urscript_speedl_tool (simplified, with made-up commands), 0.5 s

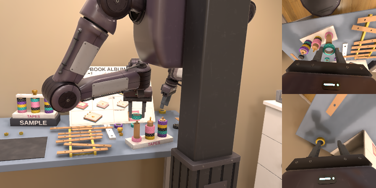R 148 410 1496, -22 97 11, -47 0 -88, 57. L -5 337 1070, -1 97 26, -100 0 -4, 40. Base. Camera 472, 1 23 97, 100 -4 0

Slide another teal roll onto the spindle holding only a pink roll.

right: speedl(in_tool([-0.045, -0.065, 0.025, 0.08, -0.15, 0.28]), a=5)
right: rq_move(124)
left: speedl(in_tool([0.001, -0.001, 0.002, 0.00, 0.00, 0.01]), a=5)
left: rq_move(171)
set_base([0.000, 0.000, 0.000])
